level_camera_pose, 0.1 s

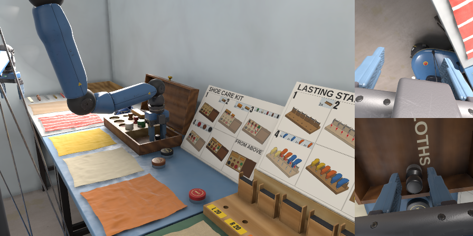R -88 499 1242, 0 100 0, 84 0 54, 44. L -845 381 1534, 0 100 0, 98 0 -21, 94. Base. Camera 548, 0 31 95, 100 0 0
R478625560500600500584500554044 L289595634500600500598500479094 B500500500

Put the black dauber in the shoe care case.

R478625560500600500584500554005
